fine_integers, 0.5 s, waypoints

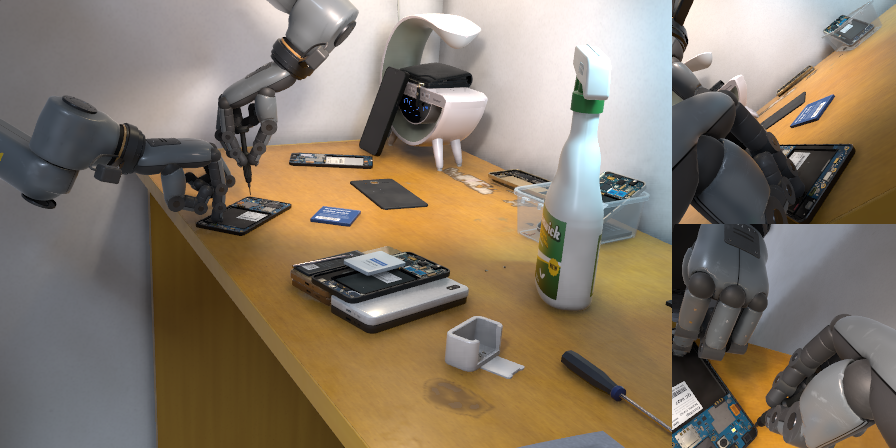R 547 -108 70, 1 1 -100, -70 72 0, 0, tips 17 38 123, 24 53 124, 6 56 124, -14 43 56. L 465 -154 16, 46 -13 -88, -85 23 -48, 0, tips 24 -44 81, 23 -40 120, 6 -44 75, -13 -40 67. Base. Camera -174 -1048 377, 65 68 -32, 73 -68 4
54678,-10754,7008,-11747,28988,38,0,1681,3843,12264,2404,5302,12381,560,5559,12428,-1358,4308,5626,46502,-15431,1598,-16939,22085,-5719,0,2351,-4409,8061,2288,-3952,11969,560,-4371,7505,-1313,-4047,6662,0,0,0

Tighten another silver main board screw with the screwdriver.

54690,-10756,7050,-15586,27203,-17,0,1781,6007,11378,2402,4677,12169,560,3954,11527,-1337,4221,5619,46587,-15210,852,-16903,22192,-5535,0,2443,-4302,8059,2288,-3450,11754,560,-4357,7559,-1309,-4047,6651,-4,-3,-1
